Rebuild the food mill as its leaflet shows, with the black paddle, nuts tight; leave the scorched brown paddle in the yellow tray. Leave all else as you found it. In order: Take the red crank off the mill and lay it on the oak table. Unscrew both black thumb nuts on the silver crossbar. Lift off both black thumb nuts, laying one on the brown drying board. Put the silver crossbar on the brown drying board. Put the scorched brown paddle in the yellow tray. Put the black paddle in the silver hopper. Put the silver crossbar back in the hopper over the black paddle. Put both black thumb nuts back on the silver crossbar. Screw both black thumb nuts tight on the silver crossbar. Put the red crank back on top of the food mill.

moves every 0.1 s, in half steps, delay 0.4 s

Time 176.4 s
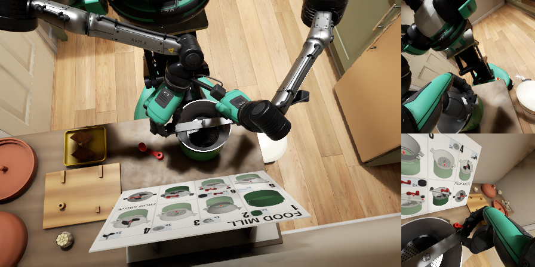C569 R479666318501600500431500427016t515530624i524563626m506560625r490543556l478542551e418585344 L524664324500600500550500414017t515471624i524438625m506439624r490458556l478458550e570615373

R502498498500480500500t501499499i500503499m500503499 L503500503500480500500t500501500i500497500m500497500
R502498498500460502500t501498500i500503500m500503500 L502500502498462500500t501502500i500497500m500497500e526496522
R502500498500436502500t501495500i500505500m500507500r500498504l500498503e451494508 L500500502498436500500t501505499i500494500m500493500r500500503l500501503
R500500500500414500500t500494500m500508501r500499504l500499503 L500498502498414500500r500501504
R500500500500398500500t500497500m500506500r500498507l501498506e405510512 L500498502500398500500t500502500m500495501r500502508l501502506e562494571
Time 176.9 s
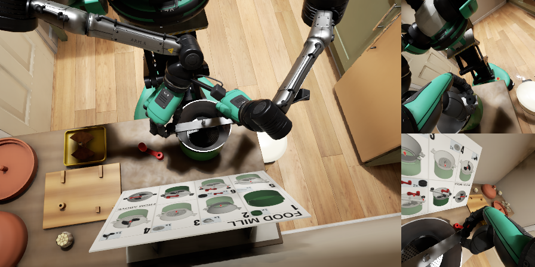C569 R479666318501600500435500424021t514527624i524565626m506563625r490543556l478542551e417585344 L524664324500600500556500417022t514474625i524436625m506437624r490458556l478458550e572615374

R500500502500390500500m500502500l500500504 L500498502498390502500l500501503
R500498502500388500500t500501500r500500504l500500503e389534519 L498498500498386502500l501502504e559488586
R498500502500390500500r500500502l500500502 L498500500498388502500r500500502l501501503
R498498500500398500500r500500502 L498498500498396502500r500500502
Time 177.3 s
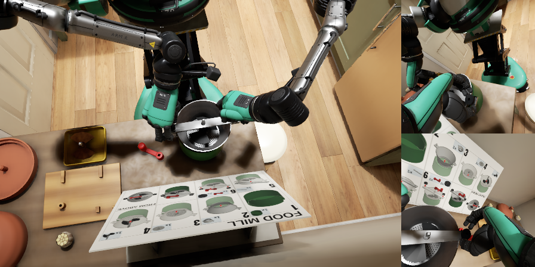C569 R480666317500600501487501401033t515522624i524570626m506571625r490542560l478541554e403585346 L524664324501600500592499460032t515478624i524430625m506430625r490459560l478459554e582614384

R498500500500406500500e442540514 L498498502498406502500m501500500l500500502e523474556
R500500500500412498500l500500501 L498498502498414502500
R498500500500416498500r500499501 L500498502498418500500
R498502498500418498500 L500498500498418500500
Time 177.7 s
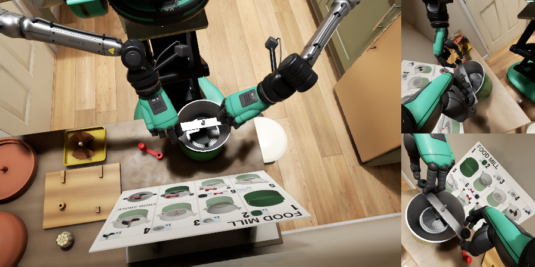C569 R480666317499600501561501421032t515523624i524570626m506571625r490541564l478540558e383594349 L524664324501600500593499537032t515477625i524430625m506430625r490460565l479461558e591611400

R498500498500418498500l501499501 L500498500498418500500e489464504
R500500498502416500500 L500498500498414500500
R500500500502410500500e532536466 L500498500498410500500
R500500502502400500500 L500500498500400498500e456450449
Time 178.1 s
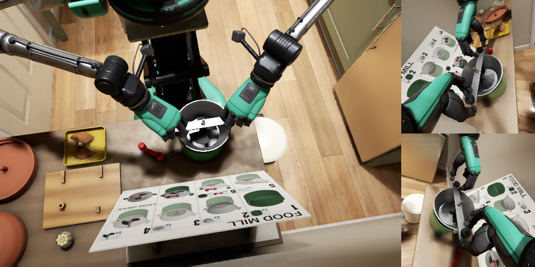C569 R479666317499600500596501471032t515523624i524570626m506571625r490540566l478540559e377602349 L524664324500600500555499584032t515477625i524430625m507430625r490460566l479461559e592605407

R502498500500392500500 L500500498500392498500
R502500500500388500500 L498498498498388498500e421450420
R502500500502388502500 L498498500498388498500
R500500502502392502500e597506470 L500500500500392498500e414470426
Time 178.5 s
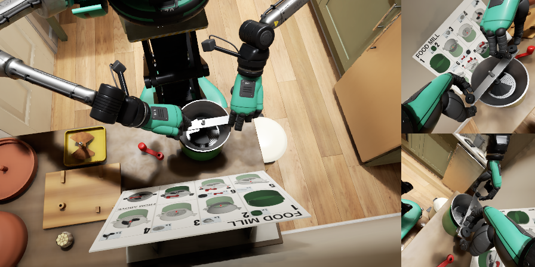C569 R479666317499600500594501535032t515523624i524570626m506571625r490540566l479539560e383610342 L524664324500600501493499600032t515477625i524430625m507430625r490460566l479461559e587597402

R500500502500402502500 L502500502500400498500
R500500500500424502500 L502498502500422498500
R502500500499446504500 L497500503502446498500
R502498502499470504500 L498500502502470498500
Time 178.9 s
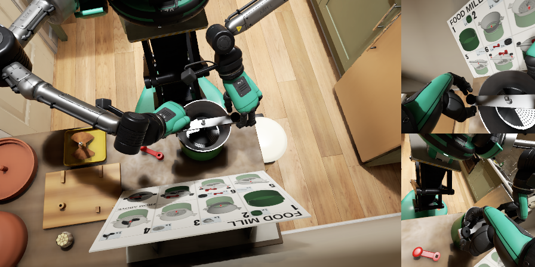C569 R479666317500600500541500591032t515523624i524570626m506571625r490540566l479539560e401615334 L524664324499600500424500565032t515477625i524430625m507430625r490460566l479461559e571589386

R500498502
hold
hold
R500500500t500502500i500496499m500498500 Lt500496500i499503500m500503500
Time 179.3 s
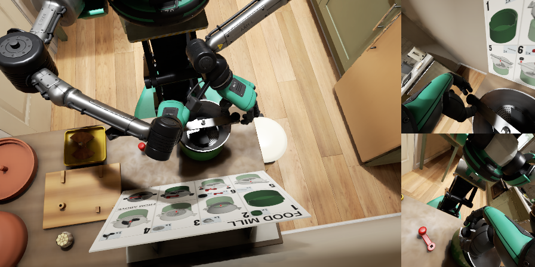C569 R480666317500600500499500600032t515523624i524570626m506571625r490540566l479539560e412616332 L524664324500600500404500527032t515477625i524430625m507430625r490460566l479461559e563589379

Rt500508500i500493499m500492500 Lt500494500i499505500m500509500
Rt500510501i500494500m500490501 Lt500494500i500505500m500507500
Rt500506500i500496500m500496500 L500500502500502500500t500494500i500505500m500505500
R500500500500502500500t500499500i499500500 Lt500499500i500505500m500504500
R500500500500506500500t501506498i499497499m500497498r500500499l500500499e498492502 L500500500500504502500t500496499i500502499m499502499
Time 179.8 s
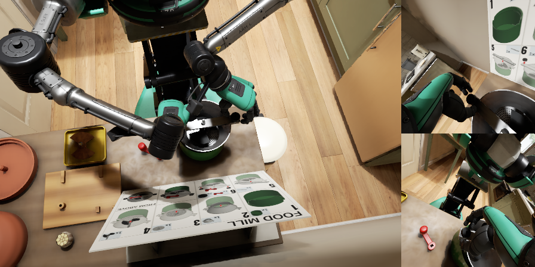C569 R480666317499600500500500600030t515524624i524568625m506570625r490540566l479539560e412615332 L524664324500600500404500527029t515476625i524431626m507431625r490460566l479461559e563589379

R500500500500520498500t501514495i499493498m500493497r500500497l500500497 L500500500500518502500t501491497i499504498m499504498r500499498l500500498
R500500500498538498500t502520493i499491497m500491496 L500500500500538500500t501485496i499505498m499506497r500500497l501500497
R498500502498564500500t502518494i499491497r500500497l501500497 L498500502502564500500t501485495i499507498e538498535
R500498500500586500500t502518494i498490497m499491497r500500497l501501498e425496516 L498498500502586500500i499508498m500506498r500500497l501499497
